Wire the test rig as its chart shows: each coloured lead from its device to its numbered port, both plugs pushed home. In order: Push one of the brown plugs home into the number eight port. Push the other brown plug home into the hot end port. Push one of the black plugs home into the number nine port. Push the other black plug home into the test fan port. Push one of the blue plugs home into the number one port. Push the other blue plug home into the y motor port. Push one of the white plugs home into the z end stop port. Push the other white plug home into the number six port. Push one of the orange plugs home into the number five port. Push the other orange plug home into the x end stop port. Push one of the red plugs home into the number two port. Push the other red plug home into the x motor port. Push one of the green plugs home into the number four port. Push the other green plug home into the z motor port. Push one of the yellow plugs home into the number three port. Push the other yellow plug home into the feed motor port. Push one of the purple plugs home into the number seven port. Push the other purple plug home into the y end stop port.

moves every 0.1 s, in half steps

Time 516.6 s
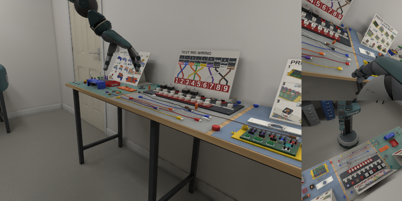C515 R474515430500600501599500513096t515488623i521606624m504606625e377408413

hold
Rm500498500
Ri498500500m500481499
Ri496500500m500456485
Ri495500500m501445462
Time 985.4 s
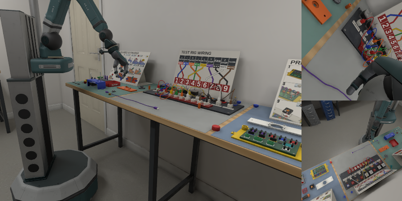C515 R456535514495588453587527542009t515530624i516563625m506543575e382411537

R499500499 B460503424
B459503423
B460503424
B463503430
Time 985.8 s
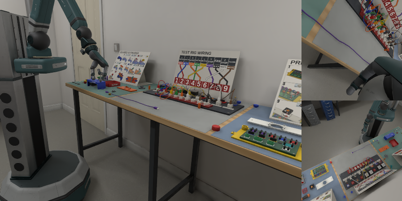C515 R430535486485588455594527522009t515530624i516563625m506543575e363411525

B467502438
B473502450
R501500501 B480501464
B488501477
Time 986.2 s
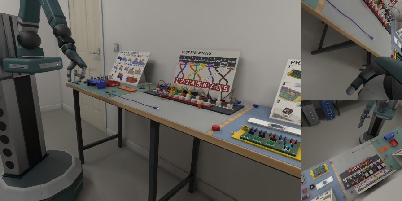C515 R409535470479588458596527508009t515530624i516563625m506543575e349411519

B497501490
R503500500 B506501489
R503502500 B515500478
R501502499 B523500462
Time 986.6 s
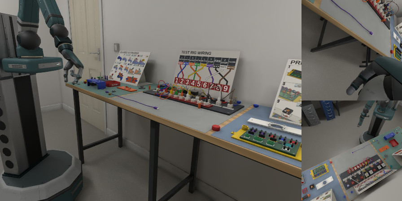C515 R408535466477588458596527504009t515530624i516563625m506543575e349411517

R500502497 B530499448
R500500497 B537498437
B542498427
B546497423
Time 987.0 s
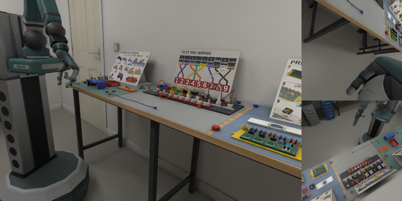C515 R408535447471588463596527488009t515530624i516563625m506543575e359411507

R499500499 B548497418
B549496417
B548496419
B546497423
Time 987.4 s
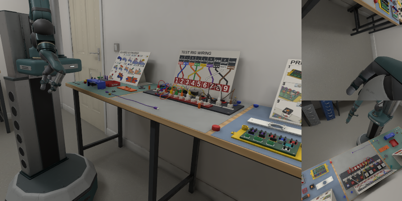C515 R403535421463588470590527467009t515530624i516563625m506543575e369411490

B541497433
B536498441
R499500501 B529498452
B521499466
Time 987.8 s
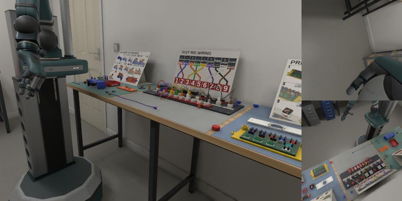C515 R396536402458588477583527452009t515530624i516563625m506543575e374411477

B512499480
R500498503
hold
R501498501
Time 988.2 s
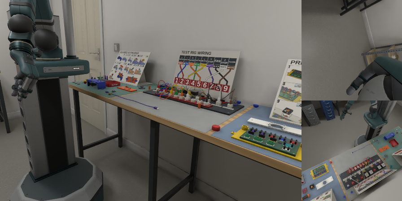C515 R394535399457588479582527449009t515530624i516563625m506543575e375411474

hold
hold
hold
R523500516497492500500 B500500500
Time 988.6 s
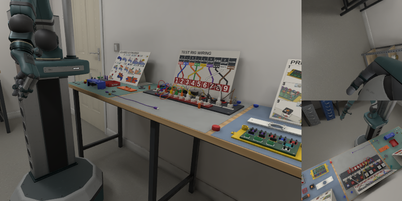C515 R394535399458588479582527449009t515530624i516563625m506543575e375411474

R547500533493482498500
R570500549489474500500
R583500557487470498500
R590502562487466498500
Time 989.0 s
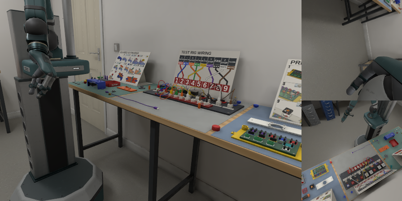C515 R406535407463586466589523461009t515530624i516563625m506543575e377409479

R592502564489466497500
R595500567487464495500
R598500568487464495500
R596502566487464495500
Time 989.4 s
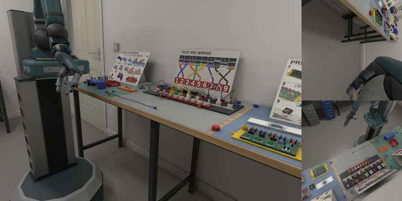C515 R425535420475583451597519482009t515530624i516563625m506543575e382409484

R595504567489464494500
R596502569488466492500
R595500567488466492500
R595502567489466491500
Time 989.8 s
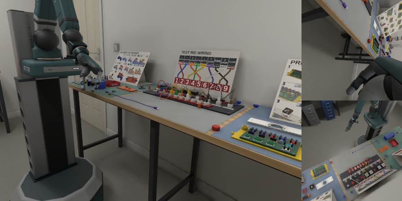C515 R443535432492579439599514505009t515530624i516563625m506543575e388410486

R596502566489468491500
R596502566489468491500
R595502567489468491500
R595502567490470490500
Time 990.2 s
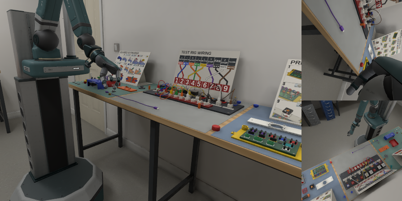C515 R462535445511574433596510526009t515530624i516563625m506543575e396412488

R595502567490472490500
R594502566490472490500
R594502566490474490500
R594508566492476488500
